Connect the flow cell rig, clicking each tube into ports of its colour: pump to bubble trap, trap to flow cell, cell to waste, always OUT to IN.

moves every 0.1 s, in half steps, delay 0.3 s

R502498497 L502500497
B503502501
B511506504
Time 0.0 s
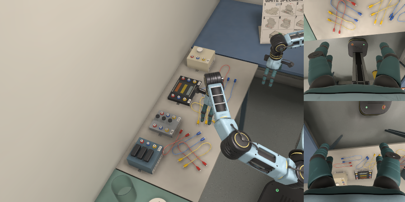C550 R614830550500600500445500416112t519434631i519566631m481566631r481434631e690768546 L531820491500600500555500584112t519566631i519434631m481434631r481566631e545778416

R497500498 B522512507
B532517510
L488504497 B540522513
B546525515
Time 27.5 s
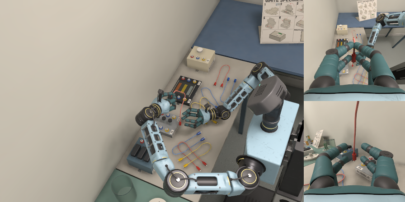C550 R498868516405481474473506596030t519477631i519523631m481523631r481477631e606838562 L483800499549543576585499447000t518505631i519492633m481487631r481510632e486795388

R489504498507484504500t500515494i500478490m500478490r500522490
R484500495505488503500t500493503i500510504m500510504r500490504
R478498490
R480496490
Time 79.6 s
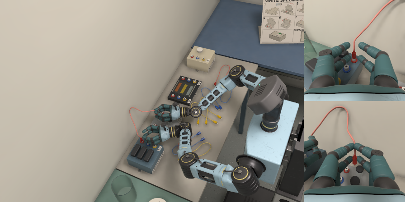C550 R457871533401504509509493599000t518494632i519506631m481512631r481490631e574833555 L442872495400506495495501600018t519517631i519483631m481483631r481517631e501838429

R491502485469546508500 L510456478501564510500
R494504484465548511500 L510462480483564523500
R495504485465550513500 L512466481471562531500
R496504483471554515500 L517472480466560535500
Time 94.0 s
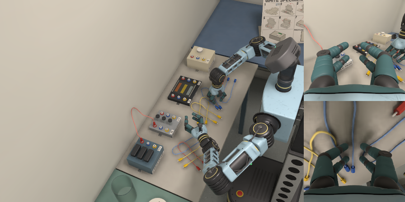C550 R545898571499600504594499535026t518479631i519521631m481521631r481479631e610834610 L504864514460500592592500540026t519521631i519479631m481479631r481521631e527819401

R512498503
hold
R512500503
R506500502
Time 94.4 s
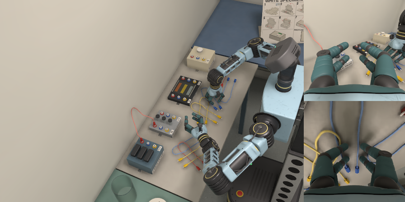C550 R543898570499600504594499535026t518479631i519521631m481521631r481479631e607835609 L504864513460500592592500540026t519521631i519479631m481479631r481521631e527819401

hold
hold
hold
R508500488t500504500i500495500m500494500r500505500
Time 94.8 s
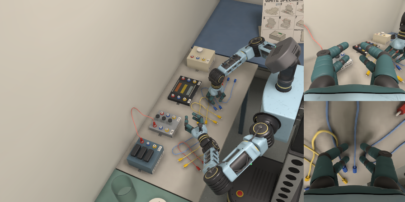C550 R544898571499600504594500535026t518479631i519521631m481521631r481479631e609835610 L504864514460500592592500540026t519521631i519479631m481479631r481521631e527819401

R512500477
R517500466t500504500i500495500r500505500
R518500464t500501500i500498499m500498499r500502499
R519502462t500509497i500486495m500486494r500514495
R518502464t500502500i500498500m500499500r500501500
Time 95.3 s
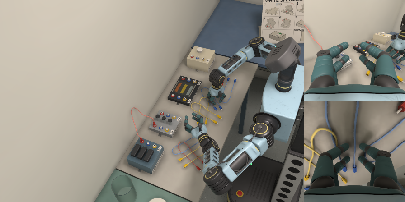C550 R545898569499600504594500535020t518482631i519518631m481517631r481482631e609835610 L504864514460500592592500540026t519521631i519479631m481479631r481521631e527819401

R512502474499500502500t500509497i500485494m500485494r500515494
R507502485t500498501i500505502m500506502r500495502
Rm500507502
Rt500496502m500508503r500493503
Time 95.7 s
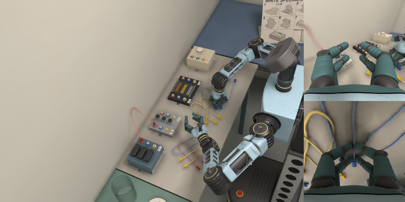C550 R548899563499600504594500535006t518488629i519510629m481509629r481490629e608836609 L504864514460500592592500540026t519521631i519479631m481479631r481521631e527819401

Rt500498501
R502502501t500503501i500497501m500499502r500502502
Rt500504500m500497500r500504500
Rt500505500i500495500m500495500r500505500
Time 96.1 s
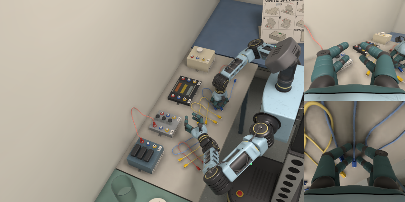C550 R549899561498600504594500535010t518486630i519513630m481512630r481488630e608837609 L504864513460500592592500540026t519521631i519479631m481479631r481521631e527819401

Rt500505500i500495500m500494500r500506500
Rt500505500i500495500
Rt500503500i500497500m500499500r500501500
Rt500508496i500487494m500486493r500515493
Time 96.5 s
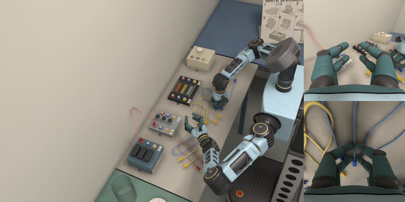C550 R549898561498600504594501535004t518490631i519510631m481511631r481489631e608837609 L504864513460500592592500540026t519521631i519479631m481479631r481521631e527819401

Rt500519489i500471481m500469481r500531481
Rt500528480i500460466m500458466r500542465
Rt500529478i500458461m500456461r500545460
Rt500528479i500459462
hold
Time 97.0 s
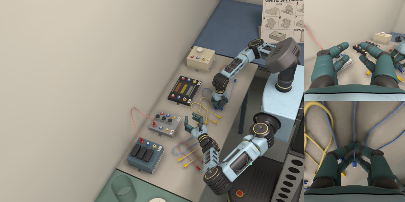C550 R548899561498600503594501535000t518495630i519506631m481509631r481491631e608837609 L504864513460500592592500540026t519521631i519479631m481479631r481521631e527820401

hold
R502500501500500500500
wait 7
Rt500527481i500459463m500457463r500544462
Rt500516489i500470477m500468477r500533476
Rt500497499i500496495m500493494r500507494
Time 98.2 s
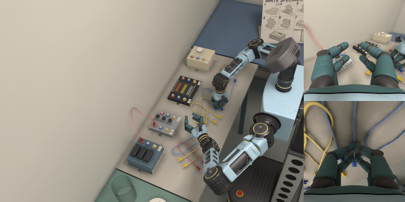C550 R548898561498600503594501535000t518496629i519505630m481508631r481492631e608837609 L504864513460500592592500540026t519521631i519479631m481479631r481521631e527819401

Rt500484502i500514501m500511500r500489500
Rt500485502i500516501m500514500r500487500
Ri500514502m500515501r500486501
R503498499m500507501r500493501
Rm500501500
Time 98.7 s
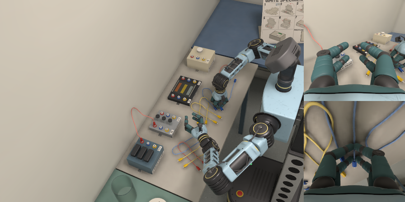C550 R548899561498600503594501535000t518490629i519507629m481510630r481490630e608837609 L504864514460500592592500540026t519521631i519479631m481479631r481521631e527820401

R503496499m500499500
R503490499r500501500
R503480499
R503464499
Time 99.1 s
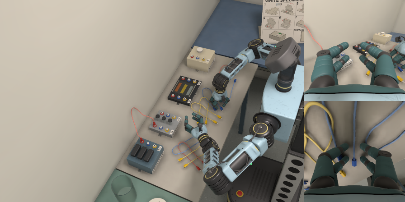C550 R549899561498600503594501535025t518479631i519520631m481522631r481478631e608837609 L504864514460500592592500540026t519521631i519479631m481479631r481521631e527819401

R503452499
R504450498501500498500
R501458498
R501472498
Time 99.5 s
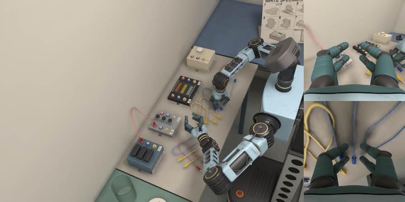C550 R549896561498600503594501535025t518479631i519521631m481521631r481479631e608836609 L504864514460500592592500540026t519521631i519479631m481479631r481521631e527819401

hold
hold
R503498499
hold
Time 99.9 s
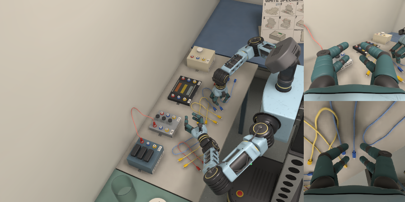C550 R549888561498600504594500535025t518479631i519521631m481521631r481479631e607833610 L504864513460500592592500540026t519521631i519479631m481479631r481521631e527819401

hold
R504498493500498500500 L504500500
R505496484502496501500 L506500502
R506496483
R506498487
L503498502
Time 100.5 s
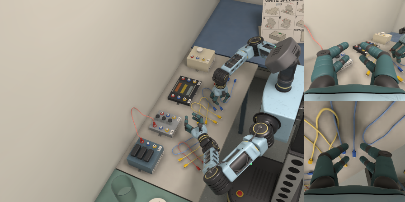C550 R549888561499600504594500535025t518479631i519521631m481521631r481479631e606833610 L504864514460500592592500540026t519521631i519479631m481479631r481521631e527820401

hold
hold
hold
R500512500t500501500i500499500m500498500r500502500 L503500499
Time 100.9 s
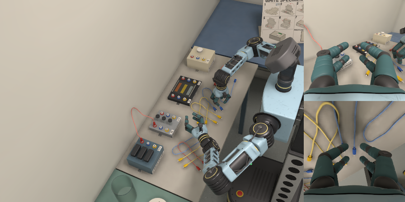C550 R549887558498600505593500537025t518479631i519521631m481521631r481479631e605834609 L504864514460500592592500540026t519521631i519479631m481479631r481521631e527820401

R500524500497500501500t500508497i500487496m500488496r500514495
R502538501t500503500i500497500m500496500r500504500
R502544501t500510497i500484494m500485495r500516494
R502544501t500499502i500503502m500502502r500496502
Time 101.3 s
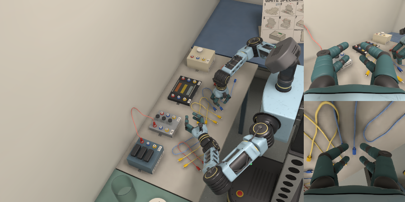C550 R549888558498600505593500537025t518480631i519520631m481521631r481479631e605834609 L505864514460500592592500540026t519521631i519479631m481479631r481521631e527820401

R502538501m500504502r500495502
R502528501
R502520501i500504501
hold
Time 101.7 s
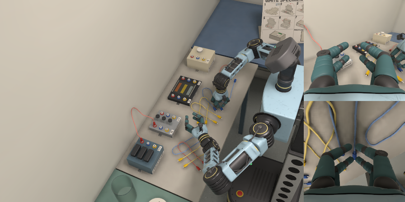C550 R549896558498600503593500537009t518486630i519511629m481512629r481489629e606836608 L505864514460500592592500540026t519521631i519479631m481479631r481521631e527820401

hold
Rt500506500i500495500m500496500r500505500
hold
Rt500506499i500495500m500496500
Rt500506499i500495500m500496500r500505500
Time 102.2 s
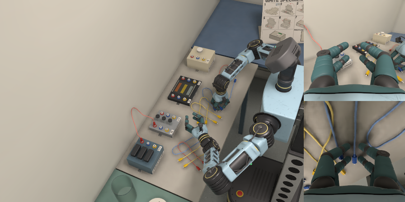C550 R549899559498600503593501537018t518483631i519517631m481516631r481484631e607837608 L505864514460500592592500540026t519521631i519479631m481479631r481521631e527820401

Rt500506500i500495500m500501500r500502500
Ri500495500m500501500r500500499
Rt501505500i500495500r500499500
Rt501506500i500494500
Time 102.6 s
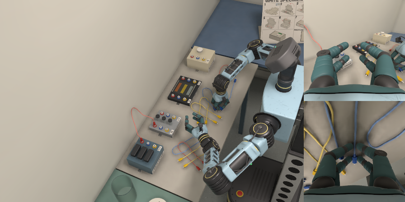C550 R549899558498600503593501537006t518490631i519512631m481514631r481487631e607837608 L505864514460500592592500540026t519521631i519479631m481479631r481521631e527820401

Ri500493499
Rt500503499i500492499
Rt500515491i500478488m500482492r500519491
Rt500527482i500463473m500465479r500535478
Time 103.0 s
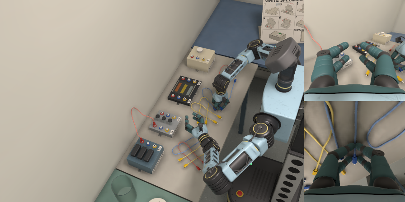C550 R549899558498600503593501537000t518494632i519509632m481514631r481487631e607837608 L505864514460500592592500540026t519521631i519479631m481479631r481521631e527820401

Rt500534473i500454456m500457465r500543464
Rt500533475i500455458
Rr500542465
hold
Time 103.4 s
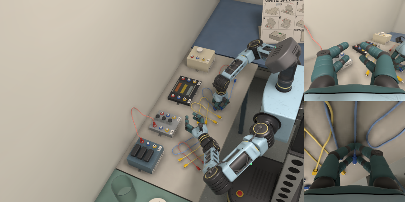C550 R549899559498600504593500537000t518496632i519507632m481512630r481490630e607837608 L505864514460500592592500540026t519521631i519479631m481479631r481521631e527820401

hold
R500488500t500528481i500460467m500463474r500537473 Lt500512500i500488500m500488500r500511500
R500470500t500524485i500464474m500468480r500532479
R500436500501498503500t500522487i500467478m500472484r500528483 Lt500509500
R501408498502494508500t500520489i500470481m500474486r500526486 Li500496500m500496500
R490406496507484523500t500518489i500472482m500476487r500524487 Lr500502500
